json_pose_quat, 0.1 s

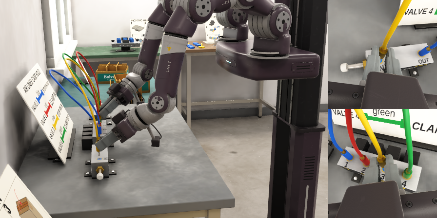R 591 -32 99, 73 36 -59, 45 -90 0, 13. L 594 288 99, 76 -27 -60, -32 -95 2, 13. Base. Camera 581 1440 532, -14 -95 -28, -99 15 -1
{"right": {"position": [0.591, -0.032, 0.099], "rotation": [0.105, -0.867, -0.203, -0.443], "gripper": 0.013}, "left": {"position": [0.594, 0.288, 0.099], "rotation": [0.082, 0.882, -0.138, 0.442], "gripper": 0.013}, "base": [0.000, 0.000, 0.000]}

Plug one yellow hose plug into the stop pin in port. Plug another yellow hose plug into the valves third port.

{"right": {"position": [0.591, -0.033, 0.096], "gripper": 0.000}, "left": {"position": [0.594, 0.288, 0.097], "gripper": 0.000}}
